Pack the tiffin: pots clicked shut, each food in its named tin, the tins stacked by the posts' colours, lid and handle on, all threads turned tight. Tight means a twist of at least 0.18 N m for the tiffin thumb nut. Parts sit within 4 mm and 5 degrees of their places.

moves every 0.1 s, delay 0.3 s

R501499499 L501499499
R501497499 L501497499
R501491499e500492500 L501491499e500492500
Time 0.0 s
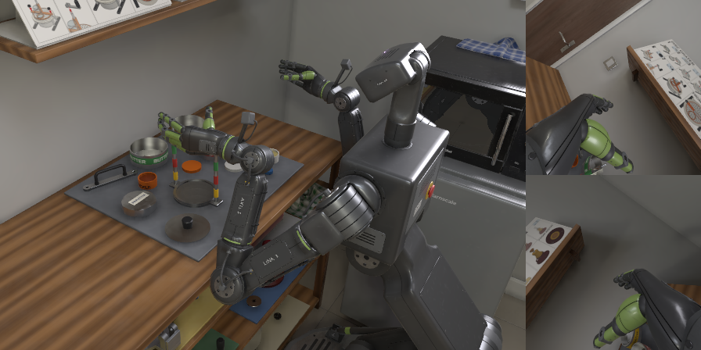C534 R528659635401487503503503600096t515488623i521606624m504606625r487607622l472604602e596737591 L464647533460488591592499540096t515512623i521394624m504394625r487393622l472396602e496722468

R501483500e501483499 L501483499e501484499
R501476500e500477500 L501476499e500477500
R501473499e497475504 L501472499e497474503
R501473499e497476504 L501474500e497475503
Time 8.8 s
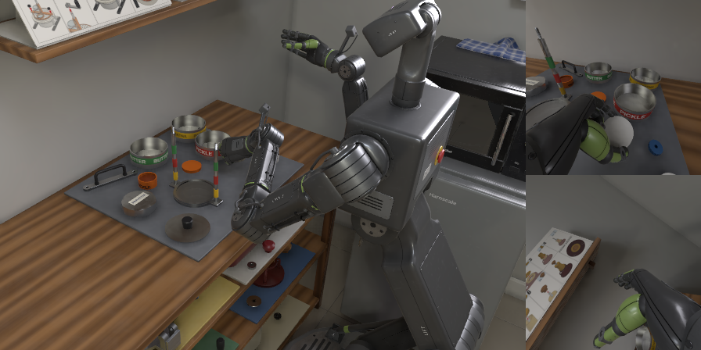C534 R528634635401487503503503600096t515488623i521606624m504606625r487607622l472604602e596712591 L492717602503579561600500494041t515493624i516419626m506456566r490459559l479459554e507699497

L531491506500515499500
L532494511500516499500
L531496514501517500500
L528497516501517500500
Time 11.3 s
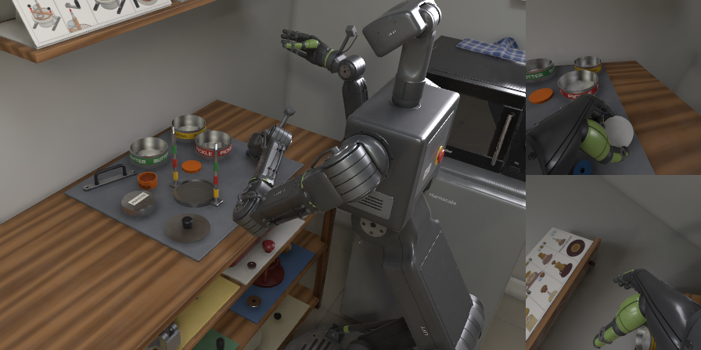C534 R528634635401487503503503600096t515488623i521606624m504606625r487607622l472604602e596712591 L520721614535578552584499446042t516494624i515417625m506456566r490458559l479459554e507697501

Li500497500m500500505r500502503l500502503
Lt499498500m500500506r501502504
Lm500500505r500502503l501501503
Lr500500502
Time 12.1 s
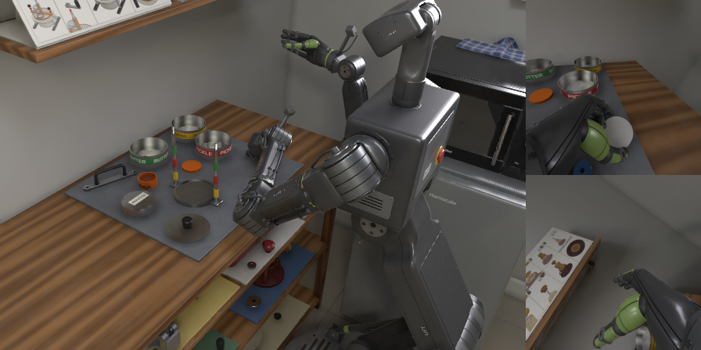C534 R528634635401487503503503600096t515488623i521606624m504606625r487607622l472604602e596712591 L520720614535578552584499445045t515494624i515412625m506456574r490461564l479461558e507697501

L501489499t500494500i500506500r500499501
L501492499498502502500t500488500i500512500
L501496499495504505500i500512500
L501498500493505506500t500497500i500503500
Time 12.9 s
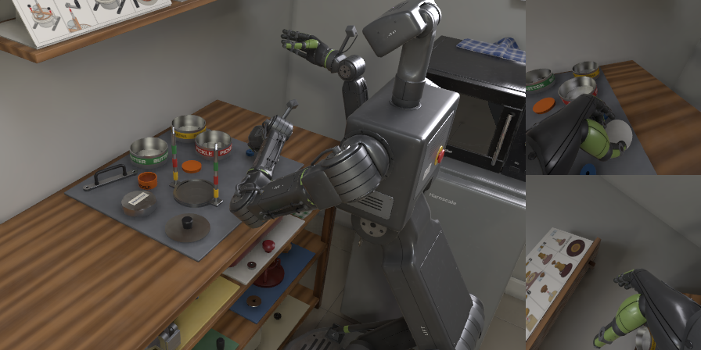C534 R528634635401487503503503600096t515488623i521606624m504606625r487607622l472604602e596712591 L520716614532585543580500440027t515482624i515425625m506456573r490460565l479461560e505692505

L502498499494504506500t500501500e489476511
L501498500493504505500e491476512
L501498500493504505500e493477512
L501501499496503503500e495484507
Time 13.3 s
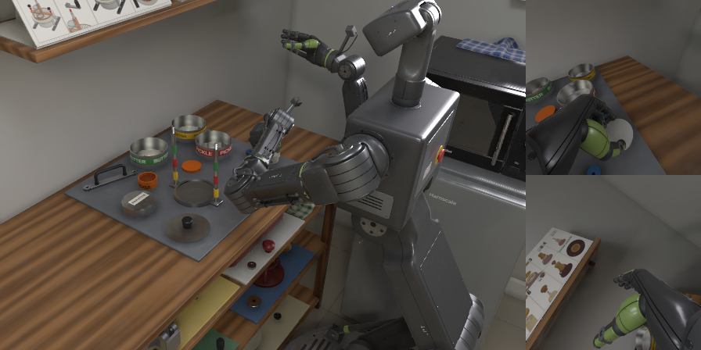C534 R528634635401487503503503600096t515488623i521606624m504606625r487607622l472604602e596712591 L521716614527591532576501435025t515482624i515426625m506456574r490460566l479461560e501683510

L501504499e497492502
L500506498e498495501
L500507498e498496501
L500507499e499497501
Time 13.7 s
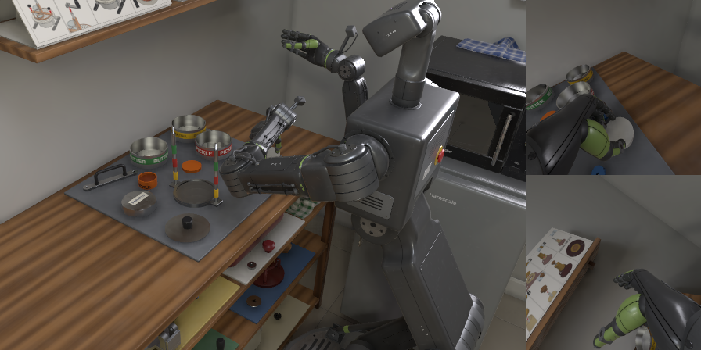C534 R528634635401487503503503600096t515488623i521606624m504606625r487607622l472604602e596712591 L521717614524594525573500431025t515481624i515426625m506456574r490460566l478461560e498676513

L500507499e499497501
L500509498
L501510498i499499500
Li499498501
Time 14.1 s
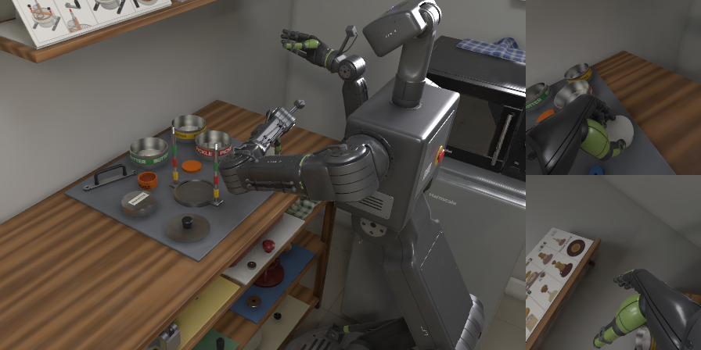C534 R528634635401486503502503600096t515488623i521606624m504606625r487607622l472604602e596712591 L520719614523594526573501431025t515481624i516427625m506456574r490460566l478461560e497674513

Lt499498500
Lt500496500i500501501r500500499
L501509498t500491499i500506499m500500497r500500497l501500498
L501504498t501489499i501508499
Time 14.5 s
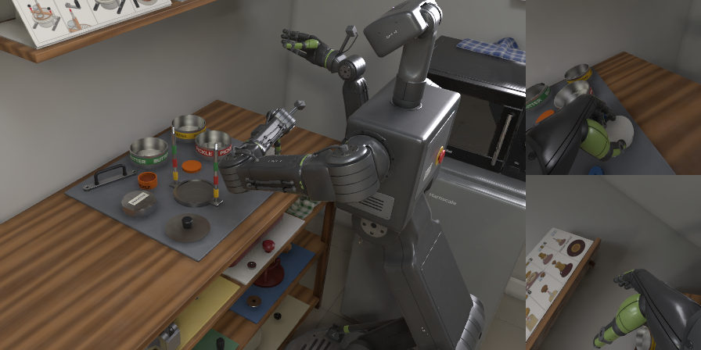C534 R528634635401487503503503600096t515488623i521606624m504606625r487607622l472604602e596712591 L520719614523594527573502432025t515482624i516427625m506456574r490460566l478461560e497674513

L501497498t500492499i500505499m500500497r500500497l501500497
L500491498t500494499i500503500m500500497r500500497l501500497
L500487499m500500497r500500497
L501490498t499506501i499494501m500500502r500500502l500500502
Lm500499503r500501503l500500502
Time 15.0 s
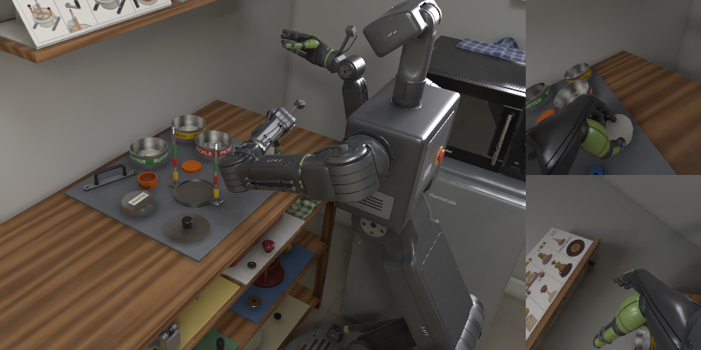C534 R527635636401487503503503600096t515488623i521606624m504606625r487607622l472604602e596712591 L520718614523594525573500432016t516475624i516432624m506456570r490460562l479461557e497673513

Lr500500502
Lm500500502r500500502l500500502
hold
R498498503502500496500 L498494494501502502500t500499500i500501500
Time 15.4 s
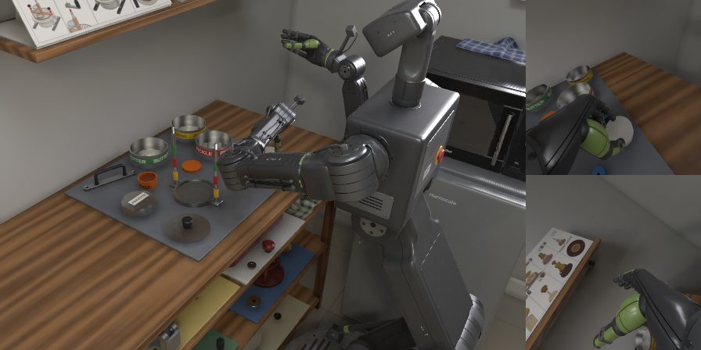C534 R528634635401487503503503600096t515488623i521606624m504606625r487607622l472604602e596712591 L521716614524594525573500432025t515481625i515426625m506456572r491460564l479461558e497672513

R495498510506500490500 L493486487503507505500m500500501
R492500513509499486500 L487479481504510508500m500500501
R489505512509499484500 L484476477505512509500
R487508507509500484500 L483474476506514510500
R486510500510500484500 L482472476507514510500e477483467
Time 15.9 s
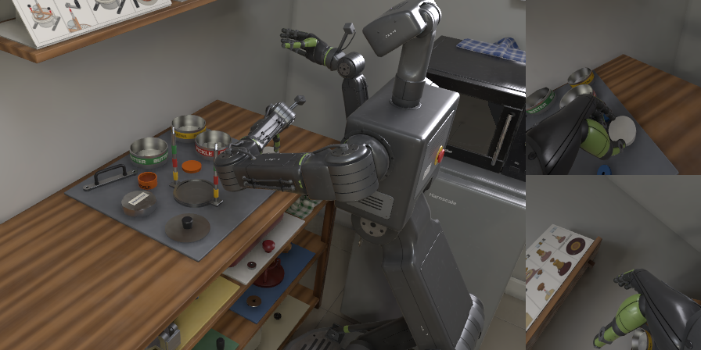C534 R526635639400496502502497600096t515488623i521606624m504606625r487607622l472604602e598708599 L518712611521594526568505427024t515480625i515426625m506457573r491460566l479461560e492670508

R486511495511500484500 L482471477507513509500
R487510493511500485500 L482470477507513508500
R488510491511500485500 L481468478508514508500
R489509488511499485500 L481468479508514508500
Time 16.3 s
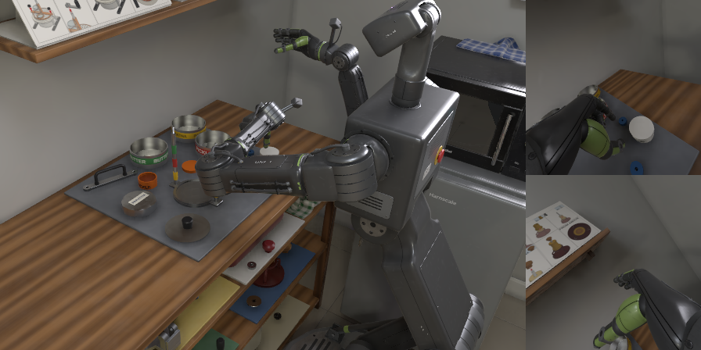C534 R520640641402520503499482598096t515488623i521606624m504606625r487607622l472604602e601704607 L510701601512594532551522416023t515480625i515426625m506457574r491460566l479461560e482664494

R490508487511499485500 L480466480509514507500
R491508487512500485500 L480465481509513507500e491474466
R491508487512500486500 L480464481509513506500
R492508487512499486500e498489511 L480464482509514506500
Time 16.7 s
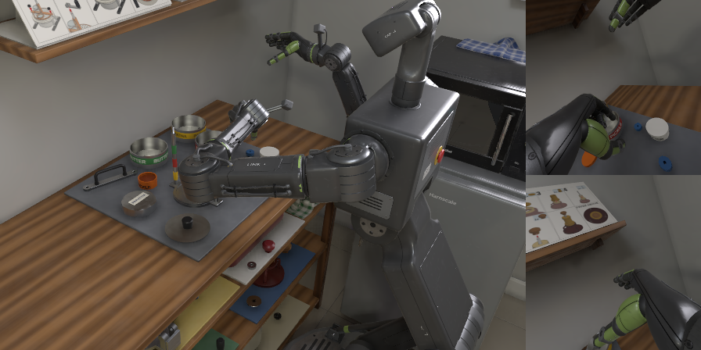C534 R515647637410544508492465593096t515488623i521606624m504606625r487607622l472604602e601700611 L500686592508590542526539412023t515480625i515426625m506457574r491460566l479461560e476656478

R493506488511499487500e500493509 L481466484509513505500e499461474
R495505491509500490500e496492506 L484471488508510503500e501466481
R496504492508500492500 L486474491507508502500e501486485
R496505492508500492500e496495504 L487476491507508503500e500511489
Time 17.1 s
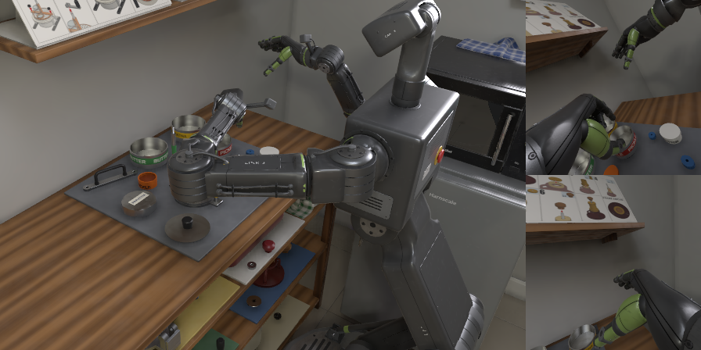C534 R511651633420558516483453587096t515488623i521606624m504606625r487607622l472604602e600696615 L492672586509585551507551414023t515480625i515426625m506457574r491460566l479461560e474641464

R495506491509499491500 L485471490508510503500e500527493
R495508489511499489500 L482468489508512503500e501535497
R495506488513500488500 L480465489510512503500
R495508488513500488500 L480470490510512502500
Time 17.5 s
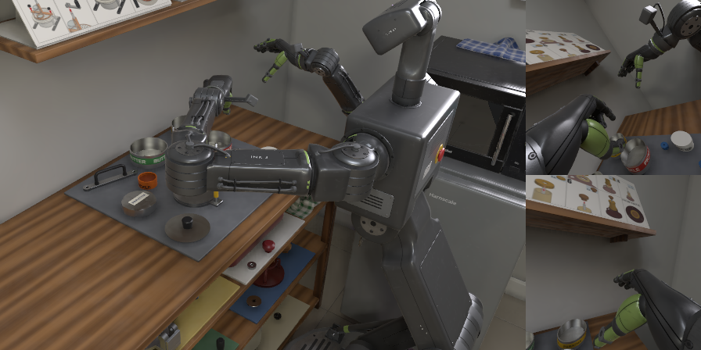C534 R510654630428565524477445580096t515488623i521606624m504606625r487607622l472604602e598693617 L485661582513580559494560420023t515480625i515426625m506457574r491460566l479461560e474643459

R494513489513499488500 L487484494507509501500
R495513489514499488500 L496493498
R497515490515500489500
R497517491515500489500
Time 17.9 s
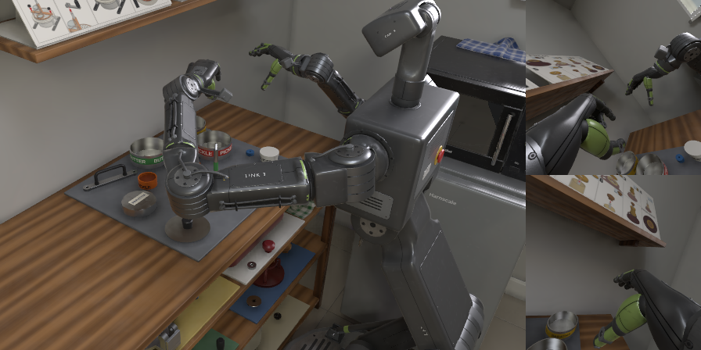C534 R507658626440571537466436569096t515488623i521606624m504606625r487607622l472604602e596691618 L477647578522571567479570432023t515480625i515426625m506457574r491460566l479461560e475653461

R498513494510499492500
hold
R501500500500500500500
hold
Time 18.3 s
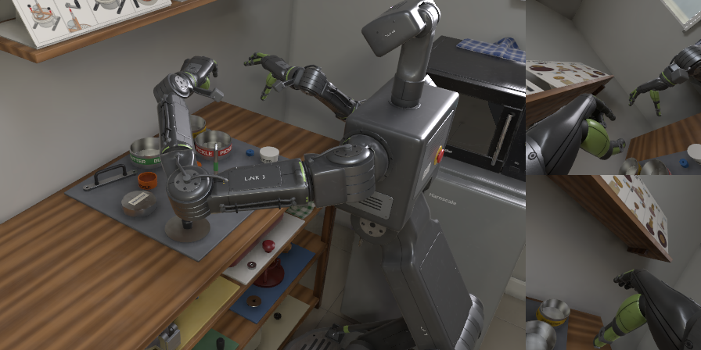C534 R506665623452571552454429553096t515488623i521606624m504606625r487607622l472604602e595691618 L476647578522571567478571433023t515480625i515426625m506457574r491460566l479461560e475654461

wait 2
R502498499
L502499500
R502498499
hold
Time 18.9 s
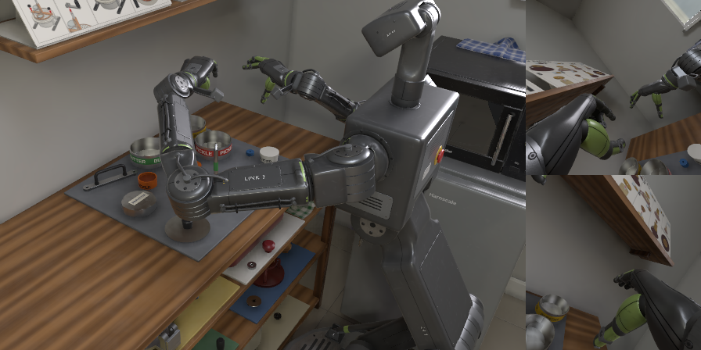C534 R506666623453571553453429553096t515488623i521606624m504606625r487607622l472604602e596691618 L476647578522571567478571433023t515480625i515426625m506457574r491460566l479461560e475654461

hold
hold
B500501505
B500504514
B501507526
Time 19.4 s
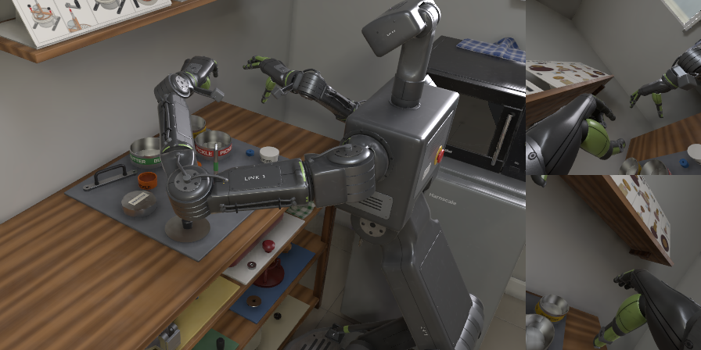C534 R506666622453571553453429553096t515488623i521606624m504606625r487607622l472604602e596691618 L477647579522571567478571433023t515480625i515426625m506457574r491460566l479461560e475653461

B501510538
B501513549
L500499497 B501516558
B502518565
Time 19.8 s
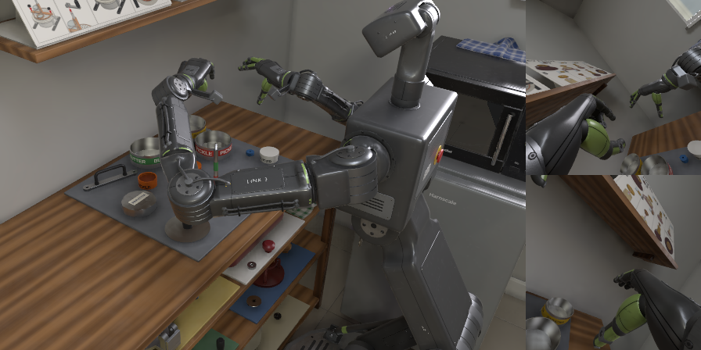C534 R499666617450571550450429550096t515488623i521606624m504606625r487607622l472604602e586691616 L472647571518571568482571432023t515480625i515426625m506457574r491460566l479461560e476653451

B502519571
B501520575
B501520577
B501521577
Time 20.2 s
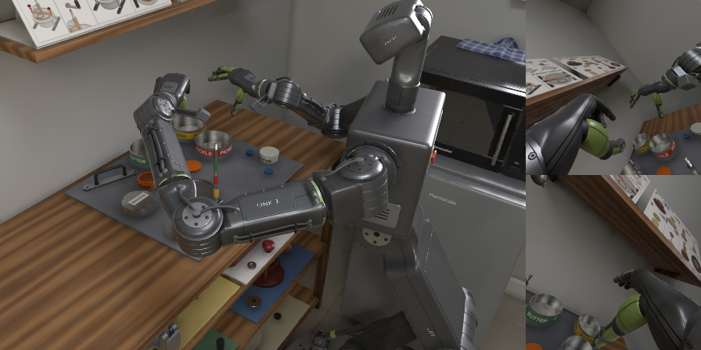C534 R476666592442571540442429540096t515488623i521606624m504606625r487607622l472604602e561691607 L458647542506571570495571429023t515480625i515426625m506457574r491460566l479461560e485653424

B501520575
B501519572
B501518567
B501516560
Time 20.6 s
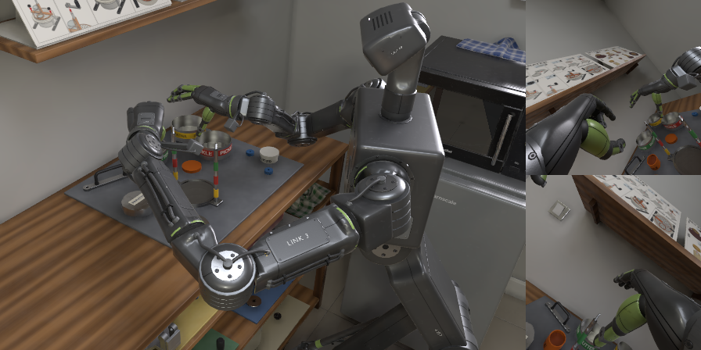C534 R455666555434571525434429525096t515488623i521606624m504606625r487607622l472604602e533691589 L448647503489571570511571430023t515480625i515426625m506457574r491460566l479461560e502653394

B501514551
B501511541
B501508530
B501504518
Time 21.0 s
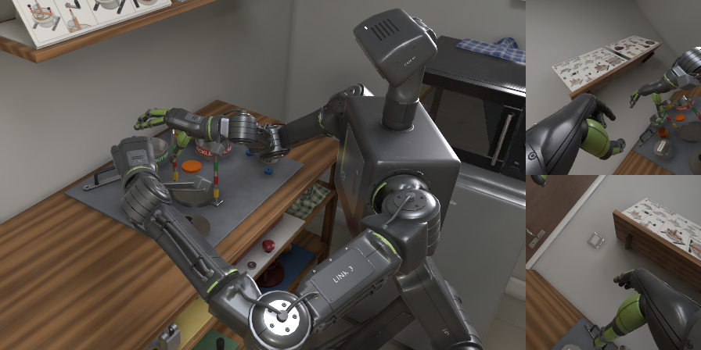C534 R443666521430571512430429512096t515488623i521606624m504606625r487607622l472604602e515691571 L448647468476571567524571434023t515480625i515426625m506457574r491460566l479461560e520653373

B500502507
hold
hold
hold
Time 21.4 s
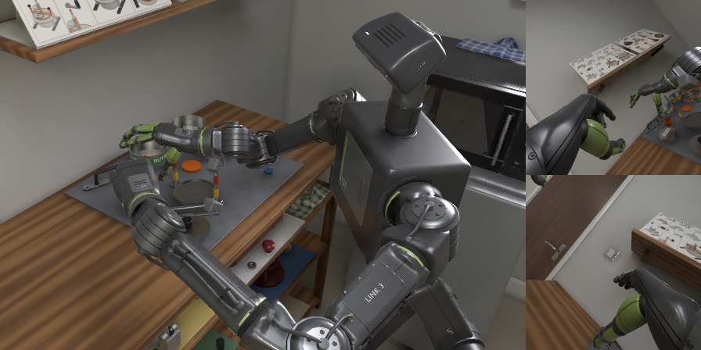C534 R441666507430571507430429506096t515488623i521606624m504606625r487607622l472604602e510691565 L449647454471571565530571436023t515480625i515426625m506457574r491460566l479461560e527654367

hold
hold
Rm500498500
Ri498500500m500481499r500489501l500498501
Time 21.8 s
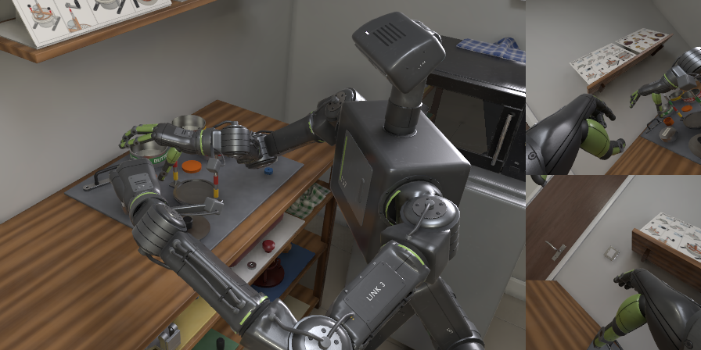C534 R441666507430571507430429507096t515488623i521606624m504606625r487607622l472604602e510691565 L449647455471571564530571436023t515480625i515426625m506457574r491460566l479461560e527653368

Ri496500500m500456485r500458494l502476507
Ri495500500m502445462r502436467l506446496
Rm502458456r503449447l507439468
Ri498500500m502482468r502476456l504462454
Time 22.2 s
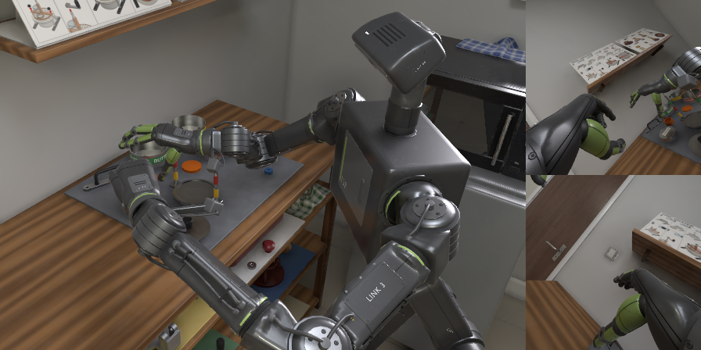C534 R441666507430571507430429507096t515488623i520606624m504594625r487600622l472602603e510691565 L449647455471571564530571436023t515480625i515426625m506457574r491460566l479461560e527654368

Rl502488463
Rm500499494l500500483
Rt500501500i500499500m500500496r500501495l501500494
R502496508500499499500t500512501i500489501
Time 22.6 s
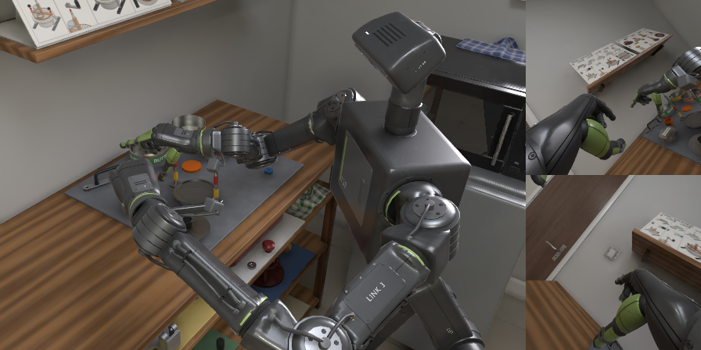C534 R441666507430571507430429507071t515488623i516604624m506544580r490540572l478538570e510691565 L449647455471571564530571436023t515480625i515426625m506457574r491460566l479461560e527653368

R503491519501499496500t500514501i500488501
R505491532502498493500t500508501
R507494543503497491500t500503500
R508497550503496490500t500509501i500490501m500500498r500500499l500500499e524477548
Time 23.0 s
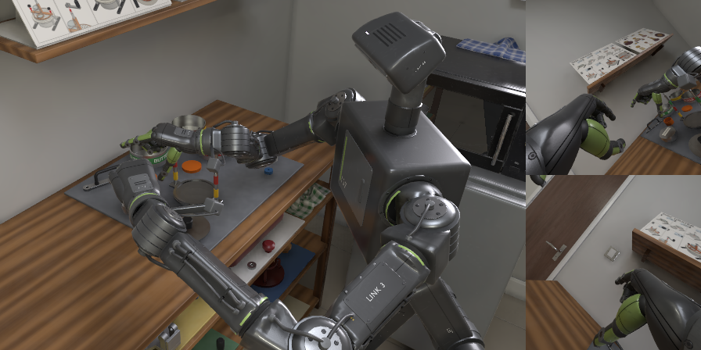C534 R441665510431572506428430506061t515495624i516598625m506544575r490540567l479539560e510689568 L449647455471571564530571436023t515480625i515426625m506457574r491460566l479461560e527654368

R508498551503496490500t500503500i500498500m500499500r500499500l500501500e529472550
R508500552504496490500r500499500e535471547
R509502551504496489500m500500501r500500501l500500501e539469543
R509503550504496489500r500501500e542463539
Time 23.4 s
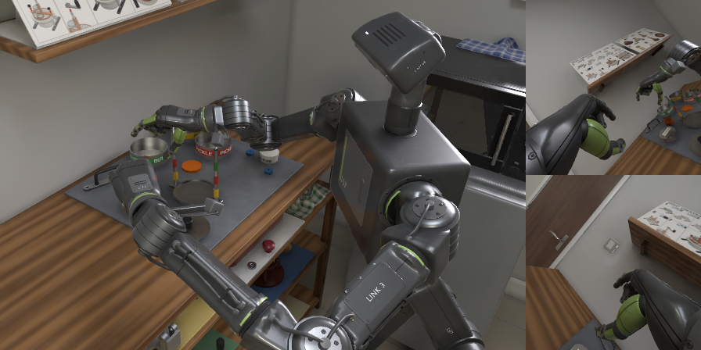C534 R444663529441580506420441500047t515504625i516588626m506544574r490540566l479539559e520680587 L449647455471571564530571436023t515480625i515426625m506457574r491460566l479461560e527653367

R509504549505496489500e541465532
R510505549505496488500e535480520
R510506548505496488500e525499508
R510508549505496488500e519510502
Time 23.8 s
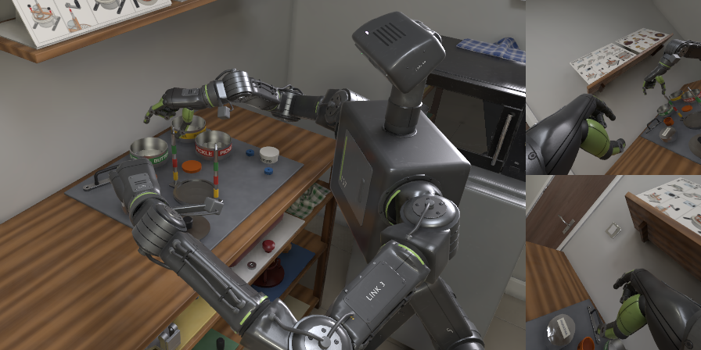C534 R448665551454588508411455492049t515503624i516591625m506544575r490540566l479539560e538665604 L449647455471571564530571436023t515480625i515426625m506457574r491460566l479461560e527654368

R510511549506496488500e514511500
R511516546507495488500e510509499
R511521543507495488500e509508499
R510529538507496489500e510508499
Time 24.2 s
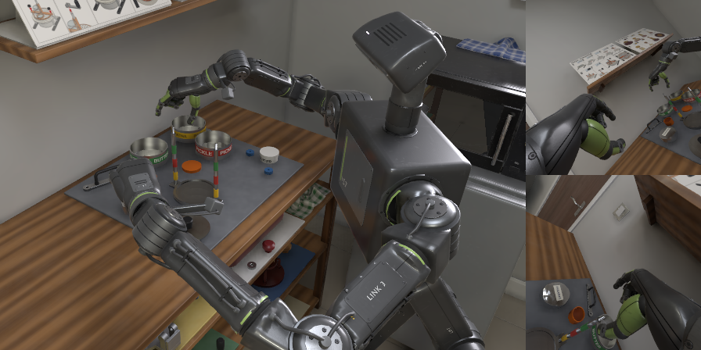C534 R452669573470595512405472483049t515503624i516591625m506544575r490540566l478539560e547668606 L449647455471571564530571436023t515480625i515426625m506457574r491460566l479461560e527654368

R509536530506497490500e510509498
R507543521506497492500e510511497
R504547512505497494500
R503550505503499496500
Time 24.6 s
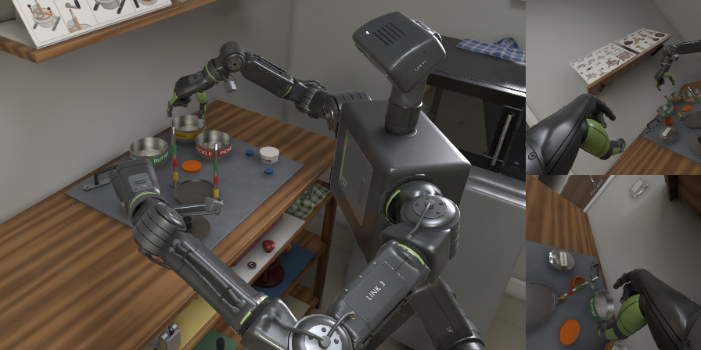C534 R457681591485597519404490474049t515503624i516591625m506544575r490540566l478539560e552672605 L449647455471571564530571436023t515480625i515426625m506457574r491460566l479461560e527654368

R502549501502500498500
R501544499
R501535499
R501522499
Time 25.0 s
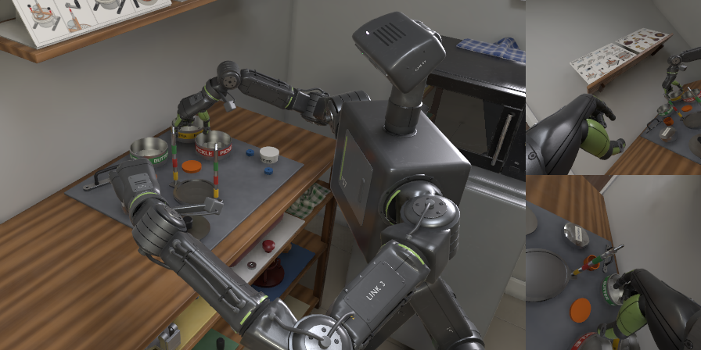C534 R459702596493597524404500471049t515503624i516591625m506544575r490540566l478539560e556679602 L449647455471571564530571436023t515480625i515426625m506457574r491460566l479461560e527654368

R501508499
R501500499
hold
hold
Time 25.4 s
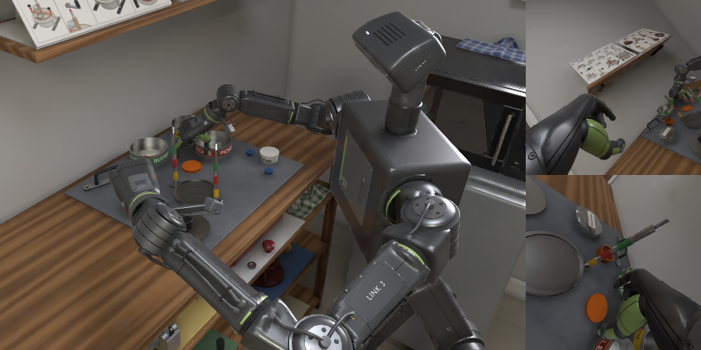C534 R459716596493597525404500471049t515503624i516591625m506544575r490540566l478539560e558683600 L449647455471571564530571436023t515480625i515426625m506457574r491460566l479461560e527654368

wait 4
R501509501
R501521504
R500524505
R500520504t500506500i500492500
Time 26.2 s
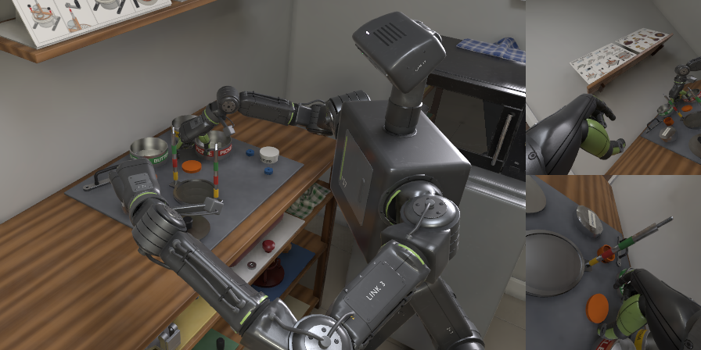C534 R459717596493597525404500471049t515503624i516591625m506544575r490541566l478539560e558684600 L449647455471571564530571436023t515480625i515426625m506457574r491460566l479461560e527654368

R500513503t500512500i500486500
R500507502i499487500
R501502500t500510500i500494500
Rt500502500i500497500m500500499r500500499l500500499
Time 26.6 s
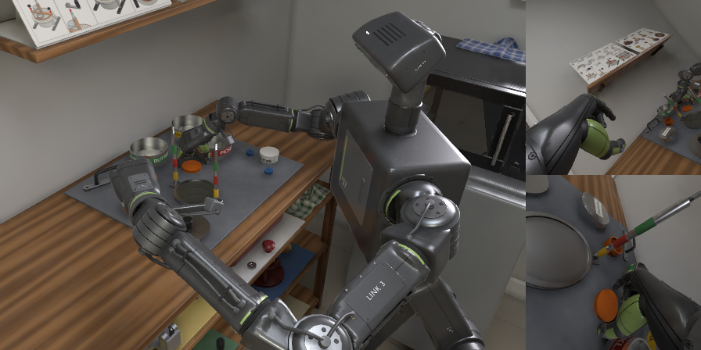C534 R458726599493597525404500471041t515508625i516584625m506544575r490541566l478539560e559687598 L449647455471571564530571436023t515480625i515426625m506457574r491460566l479461560e527654368

Rt501504500i501494500m500500497r500500497l501500497
hold
Rt501505500i501493500m500500497r500500497
Rm500500497r500500497l500500498
